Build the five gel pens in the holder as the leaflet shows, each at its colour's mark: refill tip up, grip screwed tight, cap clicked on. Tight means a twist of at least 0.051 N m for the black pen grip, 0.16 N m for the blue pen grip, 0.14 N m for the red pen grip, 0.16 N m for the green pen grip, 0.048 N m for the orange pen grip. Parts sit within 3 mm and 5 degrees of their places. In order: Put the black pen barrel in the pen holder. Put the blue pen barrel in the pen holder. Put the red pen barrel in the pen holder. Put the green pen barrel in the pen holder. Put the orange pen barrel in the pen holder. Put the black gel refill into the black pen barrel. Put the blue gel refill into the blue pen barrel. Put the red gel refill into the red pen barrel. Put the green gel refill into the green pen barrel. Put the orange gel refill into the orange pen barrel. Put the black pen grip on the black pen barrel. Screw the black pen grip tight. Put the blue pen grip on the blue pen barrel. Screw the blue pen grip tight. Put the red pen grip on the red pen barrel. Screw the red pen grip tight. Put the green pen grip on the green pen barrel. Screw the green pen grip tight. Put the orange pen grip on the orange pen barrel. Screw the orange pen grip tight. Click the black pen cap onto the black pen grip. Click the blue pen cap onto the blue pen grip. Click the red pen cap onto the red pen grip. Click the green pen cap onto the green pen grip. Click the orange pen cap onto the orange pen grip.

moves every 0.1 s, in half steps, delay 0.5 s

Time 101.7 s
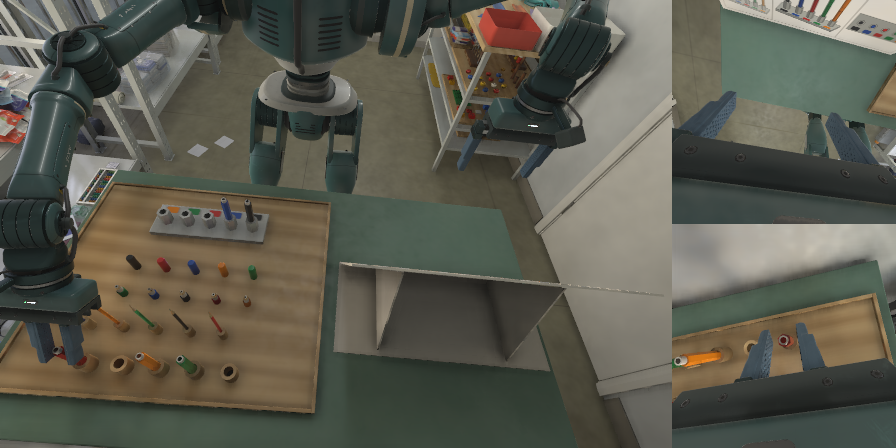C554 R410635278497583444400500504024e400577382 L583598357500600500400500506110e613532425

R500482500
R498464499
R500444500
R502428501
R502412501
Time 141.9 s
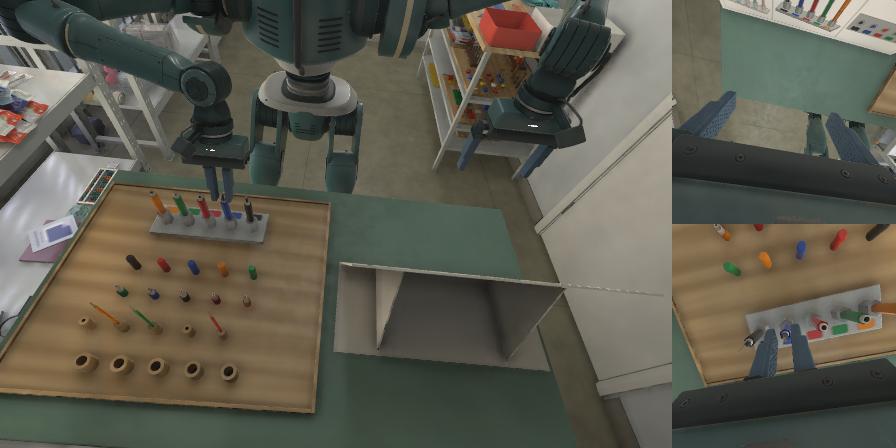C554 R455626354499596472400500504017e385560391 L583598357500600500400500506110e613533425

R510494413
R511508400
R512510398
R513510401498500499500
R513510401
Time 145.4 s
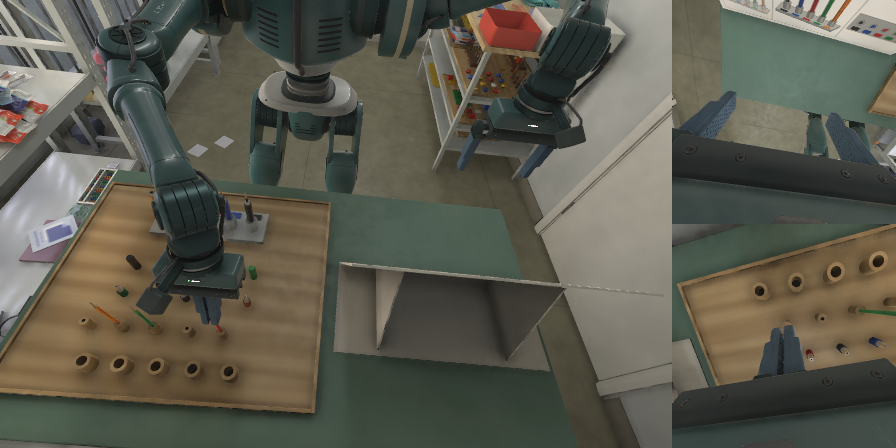C554 R463630294499596471400500504003e427569375 L583598357500600500400500506110e613533425

R496412509
R493404521
R486424546
R477448573
R469472591500500500500
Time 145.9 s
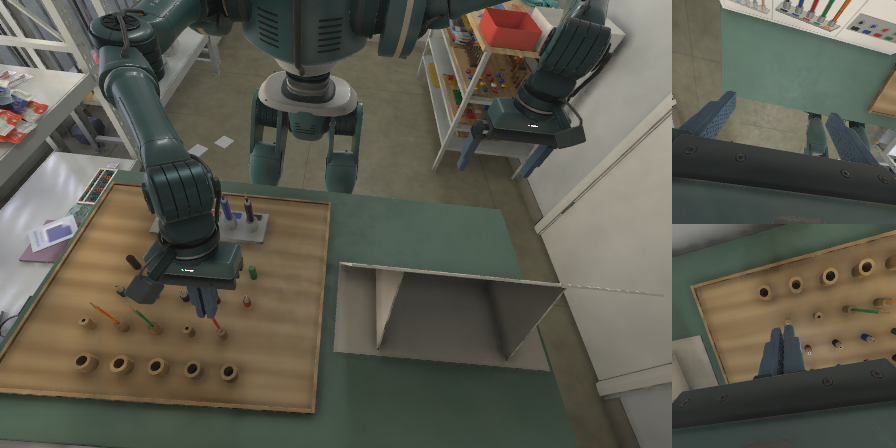C554 R463618294499596471400500504003e426563375 L583598357500600500400500506110e613533425

R467486601
R468494604
R468496604e421484546
R467496606
R467496606
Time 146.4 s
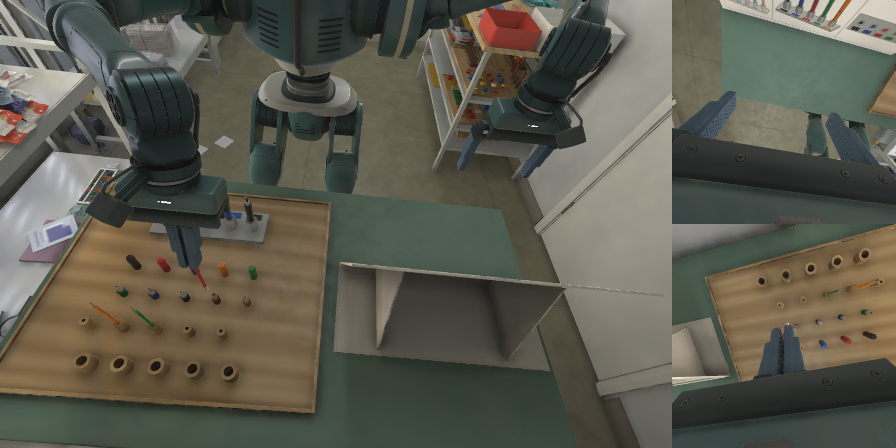C554 R458600309498595470400500504003e407552381 L583598357500600500400500506110e613533425

R469500602
R471504596
R478508575
R485512550
R493512525
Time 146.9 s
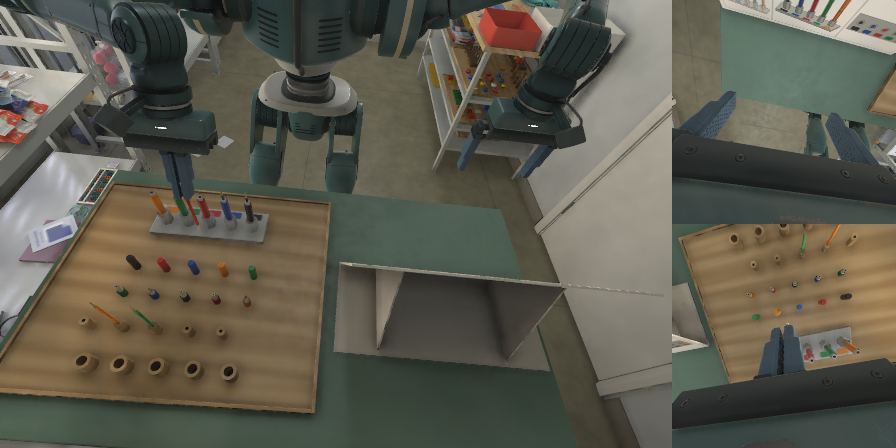C554 R449598338499595470400500504003e385549394 L583598357500600500400500506110e613533425

hold
hold
R500500500
hold
R501504498
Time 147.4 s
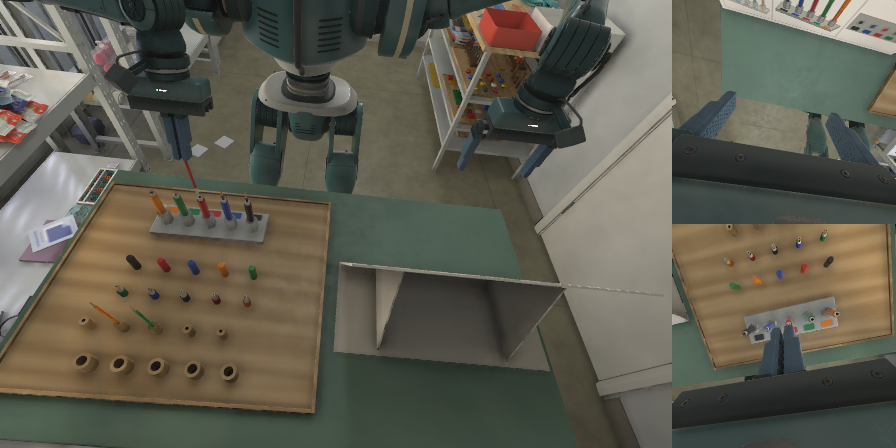C554 R443600355499596471400500504003e375550402 L583598357500600500400500506110e613533425

R500508496
R499510497
R500510500
R500510500
R500510500
R500512500
R500510500
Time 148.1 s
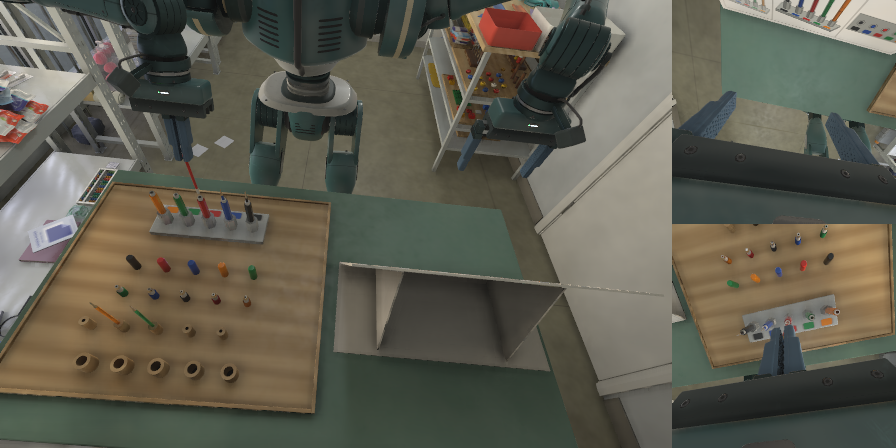C554 R443601355499596471400500504003e375551402 L583598357500600500400500506110e613533425

R500506500
hold
hold
R500512500
R500528500
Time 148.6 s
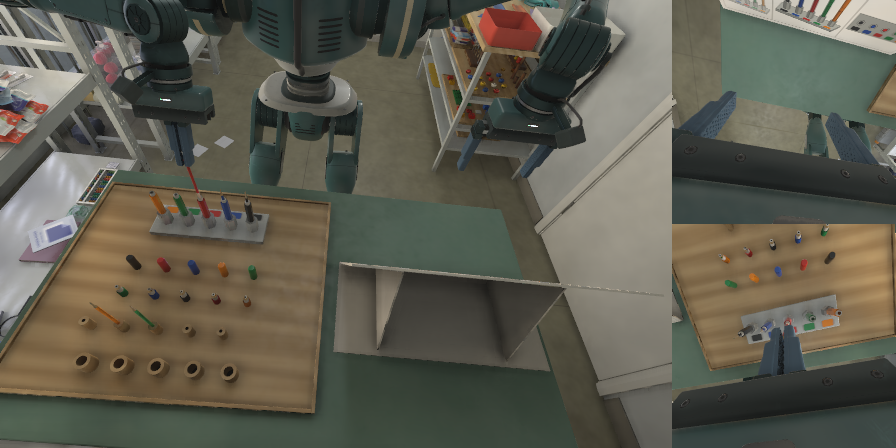C554 R443604355499596471400500504003e375552402 L583598357500600500400500506110e613533425

R500546500e496514498
R500560500e500518496
R500564500
R499562502
R499548502
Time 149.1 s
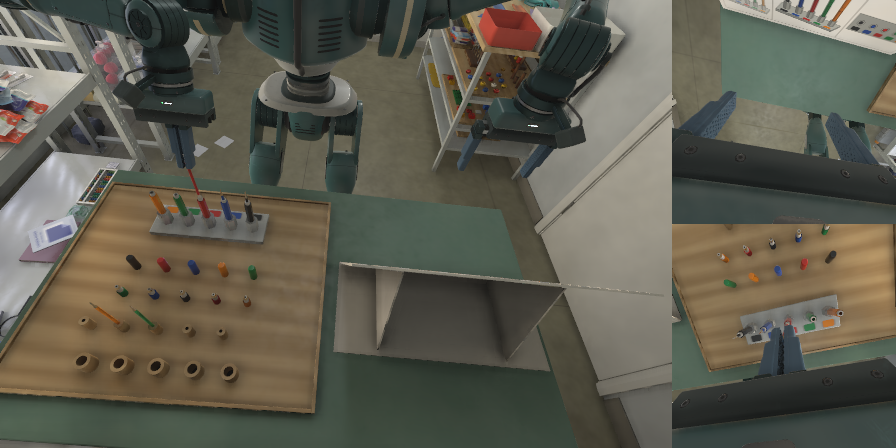C554 R443608355498596471400500504003e375554402 L583598357500600500400500506110e613533425

R502534501500500500514
R500516500
R500506500
hold
R500498500
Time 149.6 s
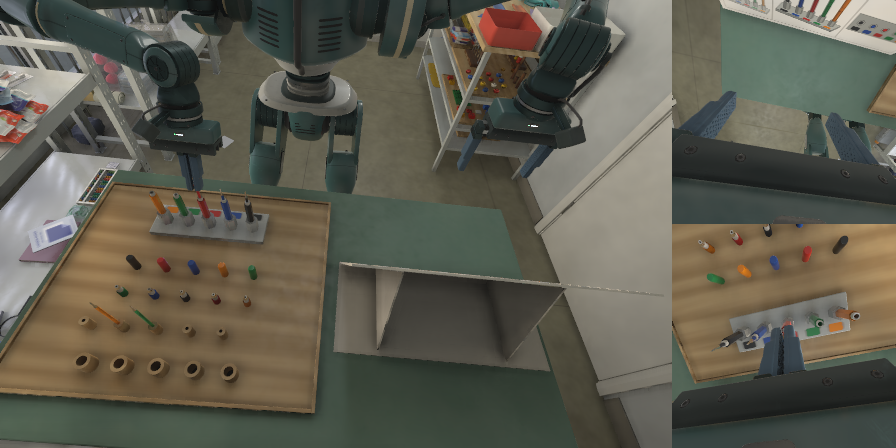C554 R443623355498596471400500504003e375560400 L583598357500600500400500506110e613533425

R500484500
R499468497500500500505
R497452488
R496444470
R492464440
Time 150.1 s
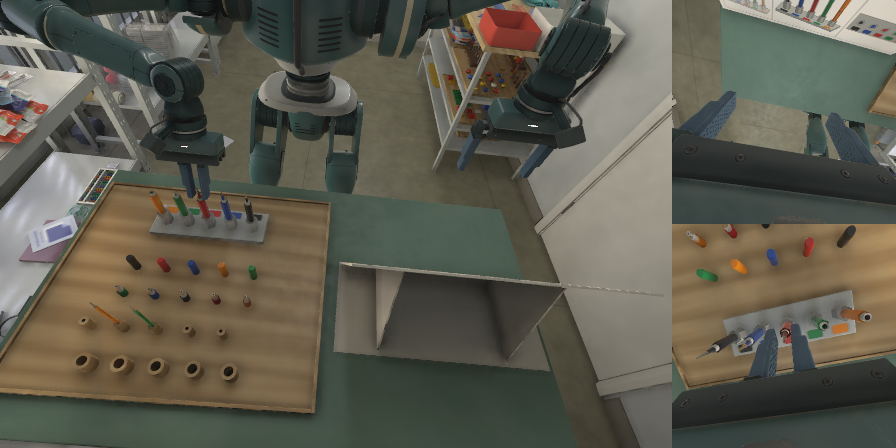C554 R443626355499596471400500504017e375561400 L583598357500600500400500506110e613533425

R486494413
R482510402e527504473
R481510400e530502472
R482510401
R482512401
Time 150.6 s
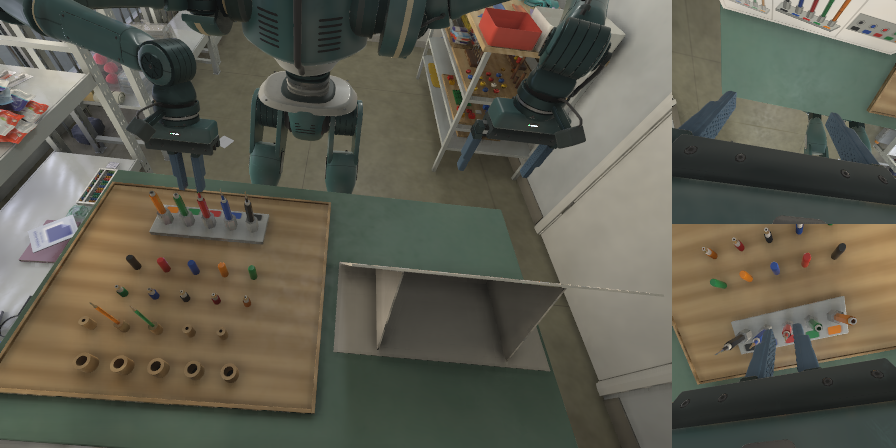C554 R443615350499596471400500504022e377557399 L583598357500600500400500506110e613533425

R482512401
R482510402
R484510408
R486508417
R488506438
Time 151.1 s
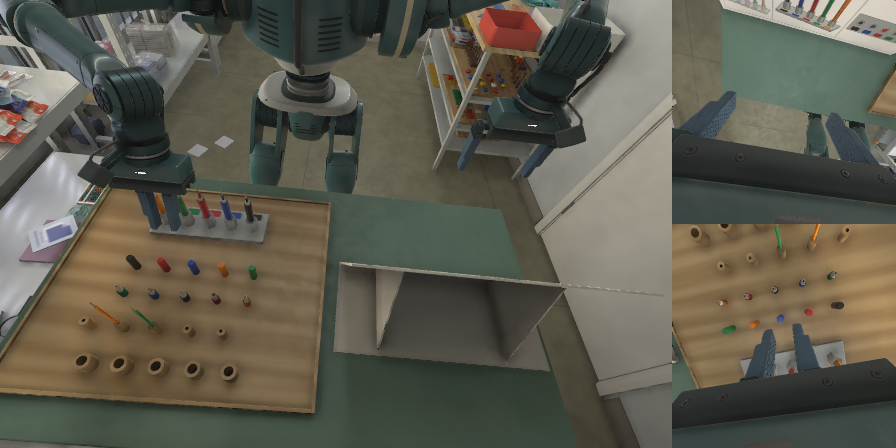C554 R438617323499596472400500504022e386559390 L583598357500600500400500506110e613533425

R492506457
R496504479
hold
hold
hold
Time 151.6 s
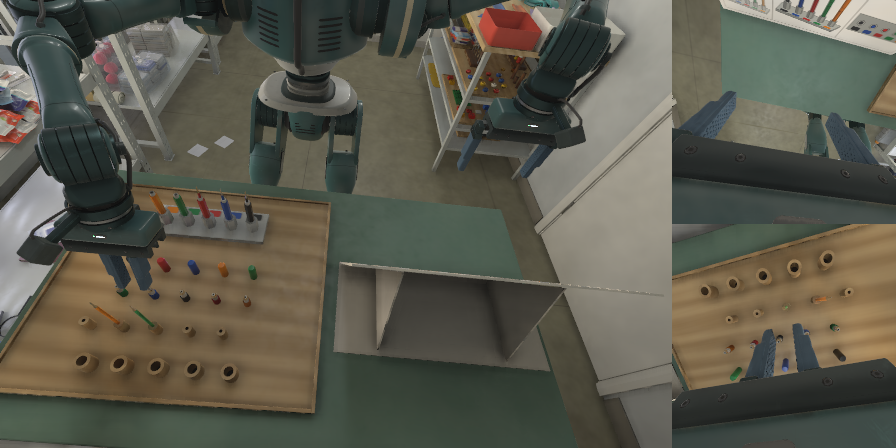C554 R434619299499596471400500505022e402563381 L583598357500600500400500506110e613533425

R500510500
R499522502
R499534502
R499538502
R502534501
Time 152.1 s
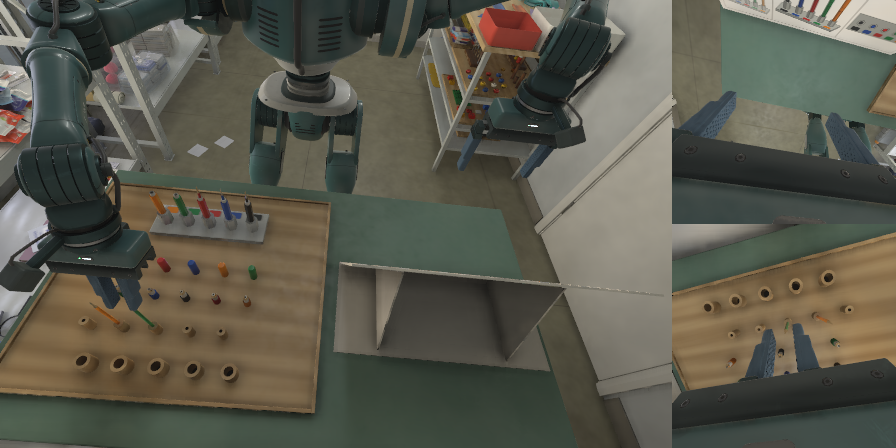C554 R433620295498596471400500504022e404564380 L583598357500600500400500506110e613533425

R502526501
R500514500
hold
hold
R500500500500500500478
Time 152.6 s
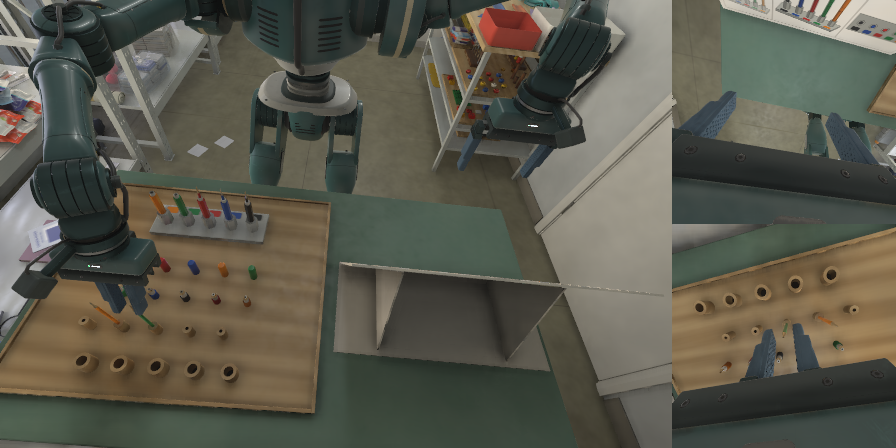C554 R433627295498596471400500504022e404568380 L583598357500600500400500506110e613533425

hold
hold
hold
hold
hold
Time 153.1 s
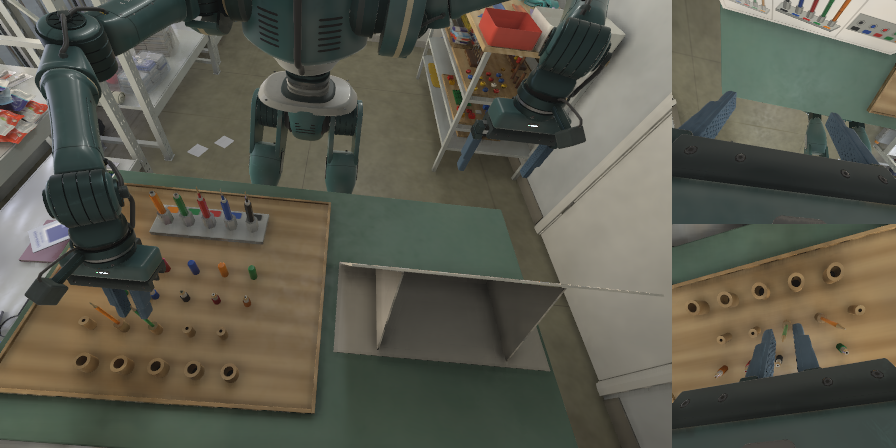C554 R433630295498596471400500504020e404568380 L583598357500600500400500506110e613533425

R500496500
R499484502
R499466502
R500446500
R501432503
R499416506
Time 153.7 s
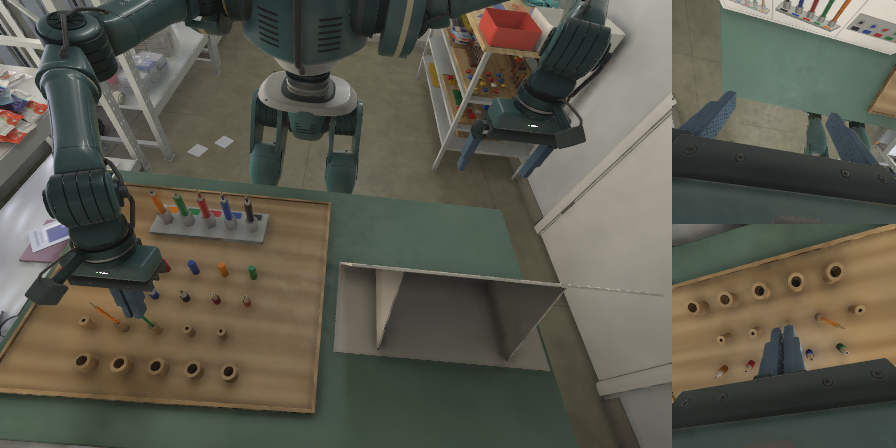C554 R433630295498596471400500504003e404568380 L583598357500600500400500506110e613533425

R500408515
R500420546
R499442576
R496466594
R497484601e426482555
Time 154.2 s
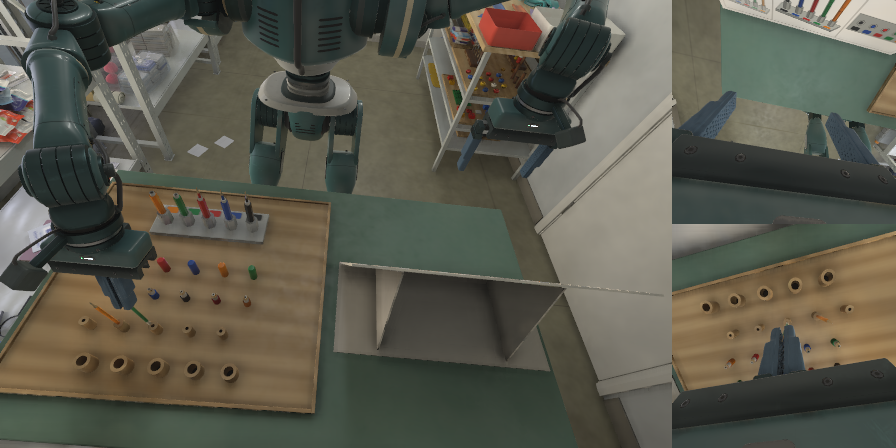C554 R433614296498596471400500504003e403561381 L583598357500600500400500506110e613533425

R497494606e432488555
R499496607e442492553
R499496607e446494555
R498496604
R497500601
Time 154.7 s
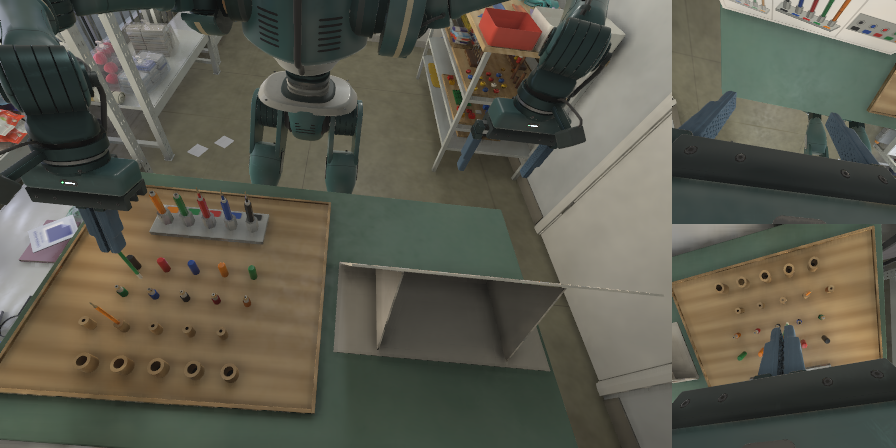C554 R432599316498595470400500504003e386552392 L583598357500600500400500506110e613533425

R498506591
R500510570
R500512544
R500510520
R501506507
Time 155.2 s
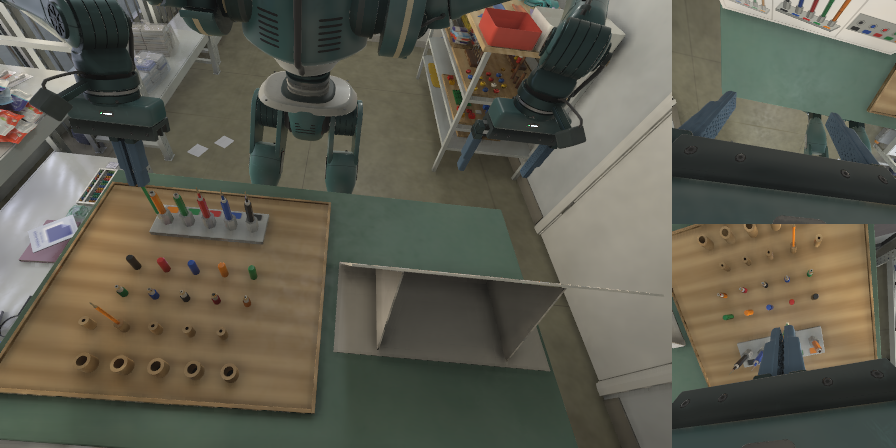C554 R432598342498595470400500504003e372551406 L583598357500600500400500506110e613533425

hold
R500500500
hold
R499504497
R499510497501500498500
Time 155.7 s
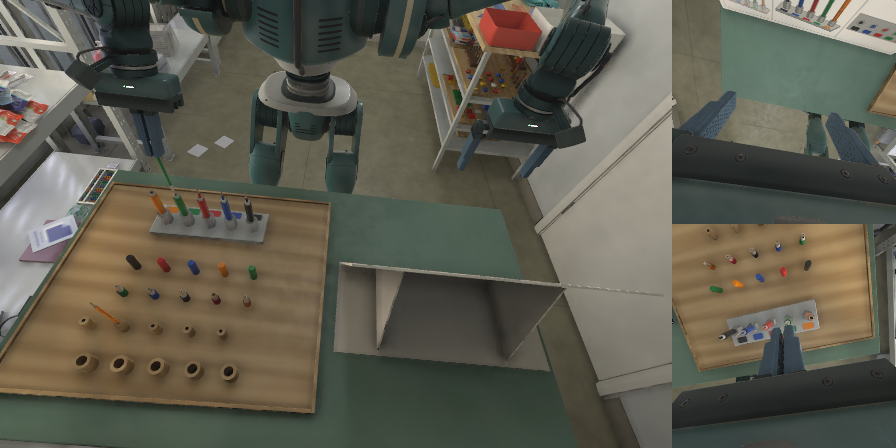C554 R431600356498596471400500505003e368552411 L583598357500600500400500506110e613533425

R499512497
R500510500
R500510500
R500510500
R500510500
R500510500
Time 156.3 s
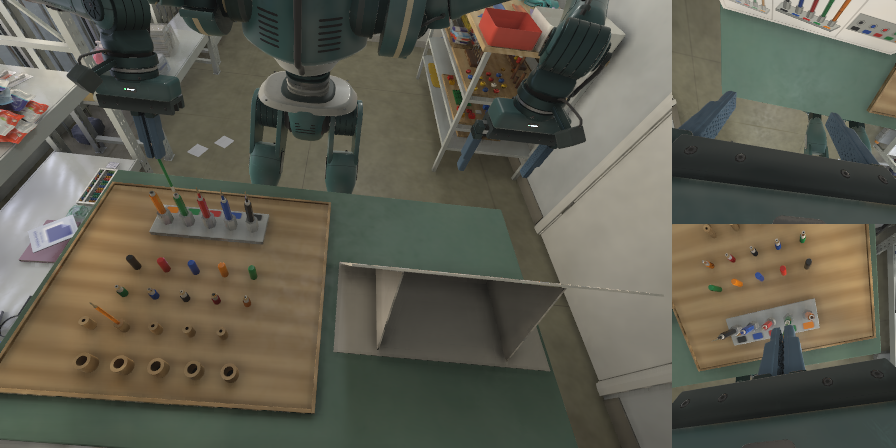C554 R431602355499596472400500504003e368553411 L583598357500600500400500506110e613533425

hold
hold
hold
R500512500
R500528500
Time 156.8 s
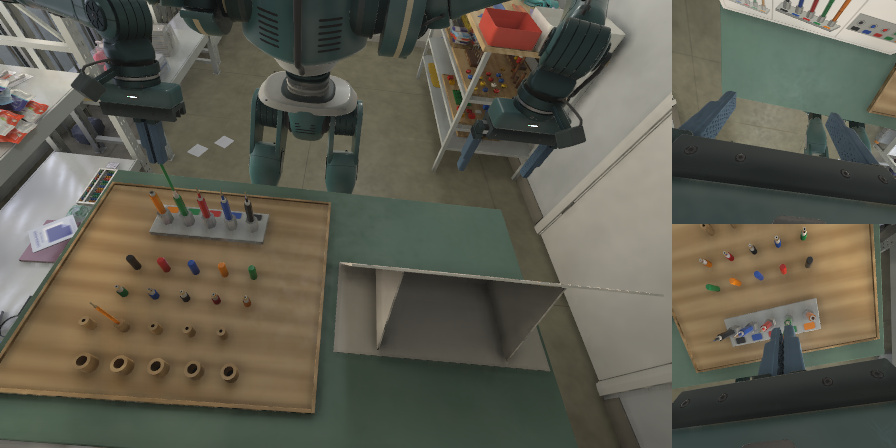C554 R431605355499596472400500504003e368554411 L583598357500600500400500506110e613533425

R500546500e498510499
R500560500
R500564500
R502562501
R502550501
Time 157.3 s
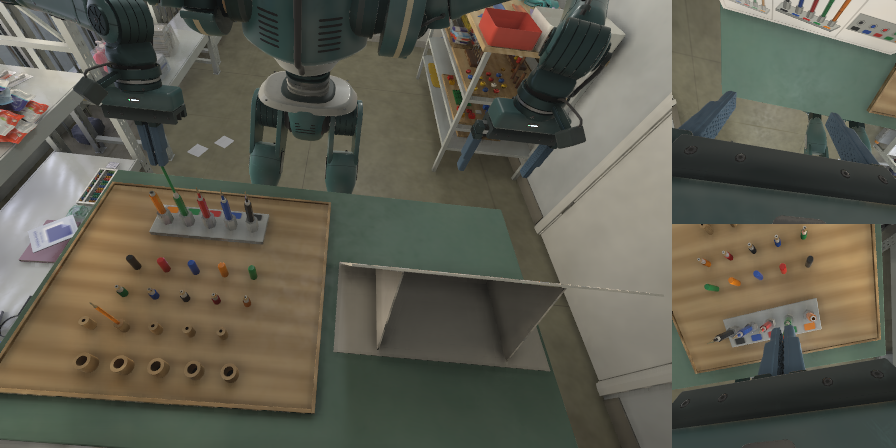C554 R431607355499596472400500504003e367556411 L583598357500600500400500506110e613533425

R500532500500500500515
R500516500500500500514
hold
hold
R500498500
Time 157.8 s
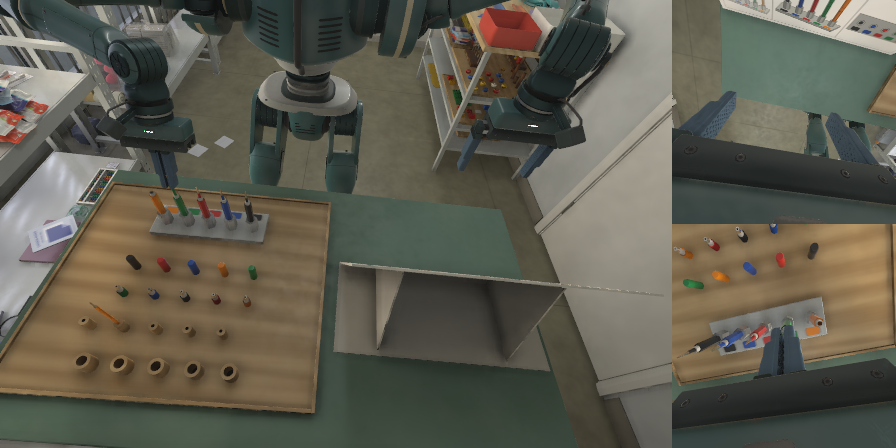C554 R431624355499596472400500505003e368561410 L583598357500600500400500506110e613533425

R500484500
R499468497500500500505
R497452488
R493444471
R487466440
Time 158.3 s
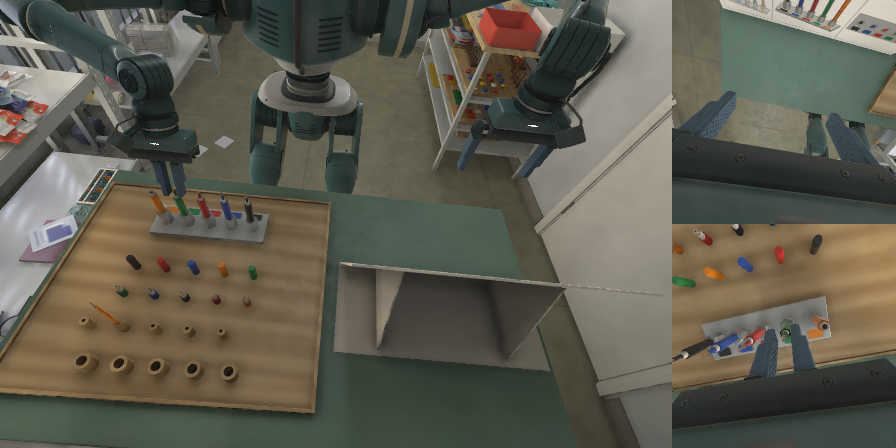C554 R431626355499596472400500505017e368562409 L583598357500600500400500506110e613533425

R481494413e522492470
R476510404
R478510401
R478510401
R478510401497500501500
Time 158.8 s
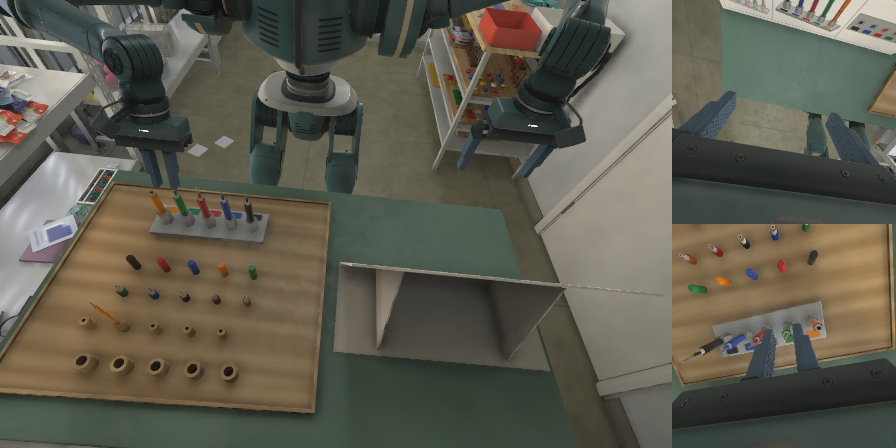C554 R430615350499596471400501504022e369558408 L583598357500600500400500506110e613533425

R476512400
R477512403
R479510408
R481508418
R485506439
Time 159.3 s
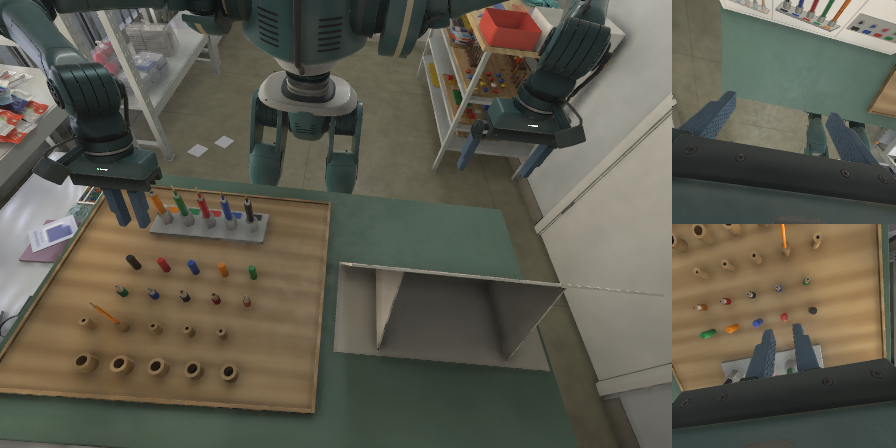C554 R424617324499596472400501505022e379560397 L583598357500600500400500506110e613533425

R490506458
R494504478
hold
hold
hold
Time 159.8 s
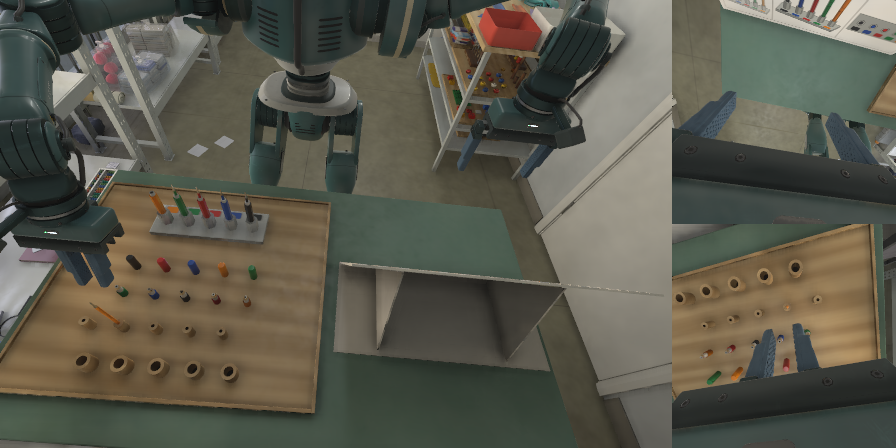C554 R419619299499596472400500505022e394563385 L583598357500600500400500506110e613533425

R500510500
R499522502
R499532502
R499538502
R500534500
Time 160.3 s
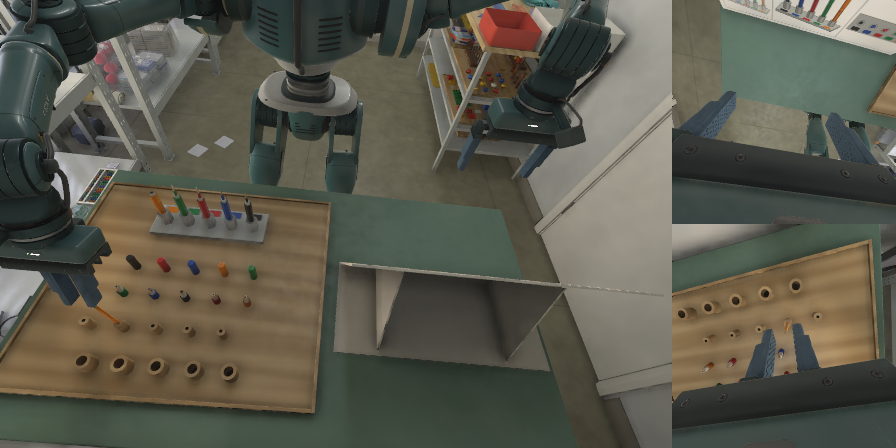C554 R418620295499596471400500504022e397564384 L583598357500600500400500506110e613533425

R500526500
R500514500
hold
hold
R500500500500500500478
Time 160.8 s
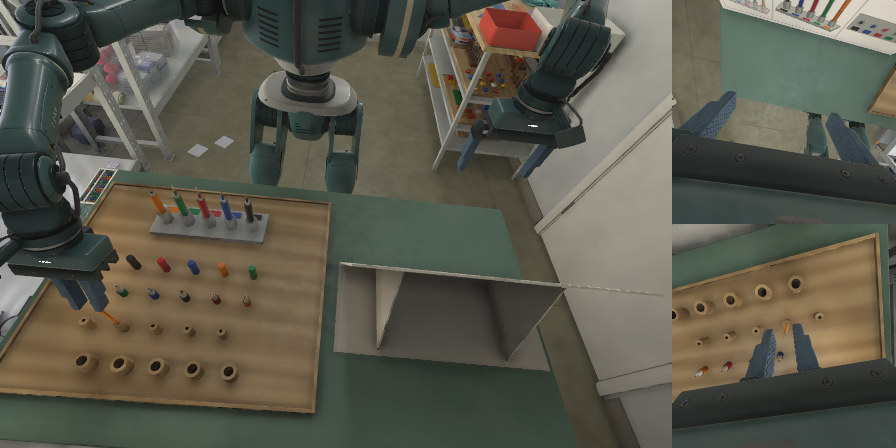C554 R418628296499596471400500505022e396568384 L583598357500600500400500506110e613533425

hold
hold
hold
hold
hold
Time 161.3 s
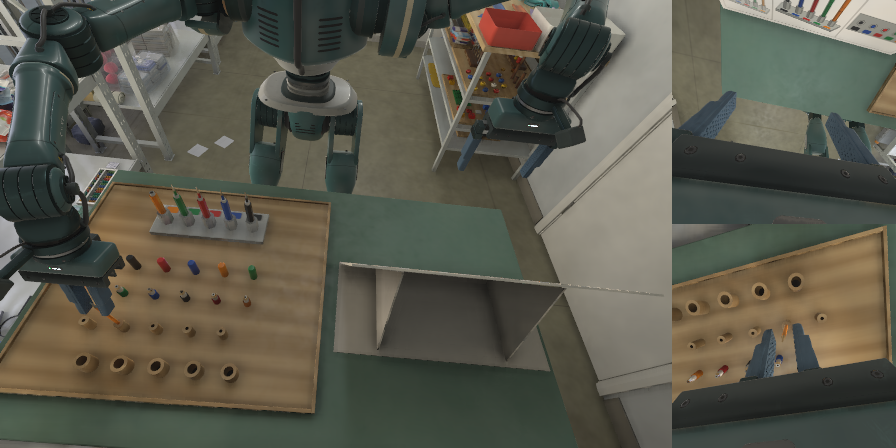C554 R418630296499596471400500505014e397569383 L583598357500600500400500506110e613533425

R500490500
R500476500
R499456502
R500440500
R501422503
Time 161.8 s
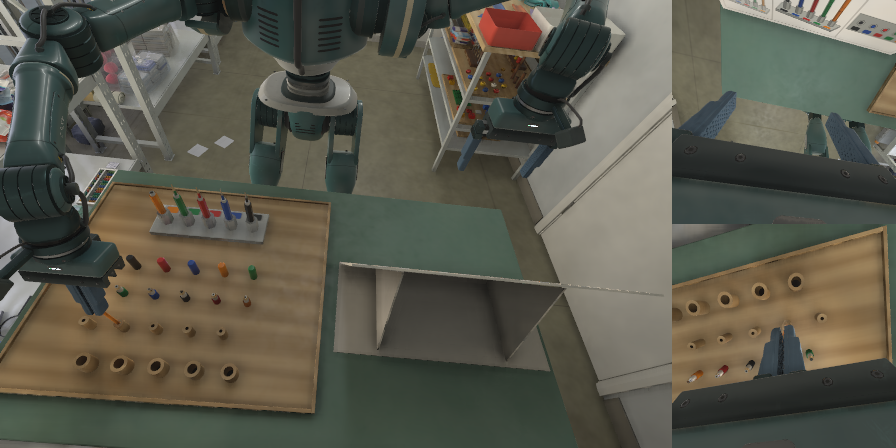C554 R418630296499596471400500505003e397569383 L583598357500600500400500506110e613533425

R500408509
R500412530
R501430562e448454538
R504456587e429468556
R503478602e429484558
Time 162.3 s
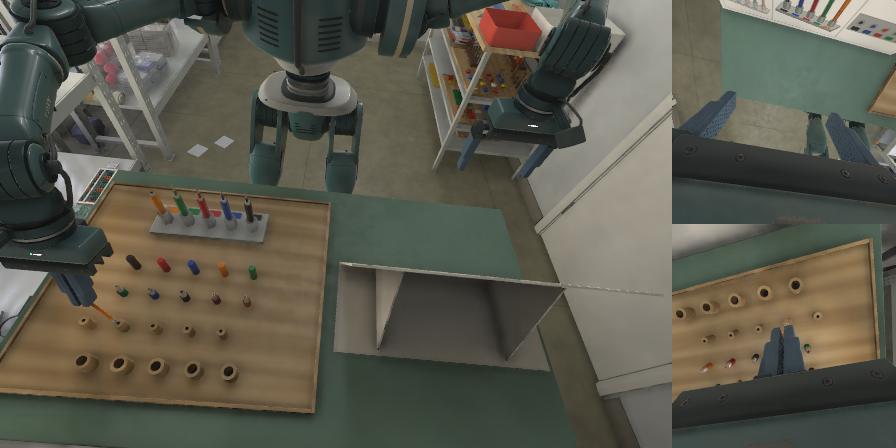C554 R418613296499596470400500504003e396562384 L583598357500600500400500506110e613533425

R502490606e434490561
R502494606
R504496606
R506496607
R504498605
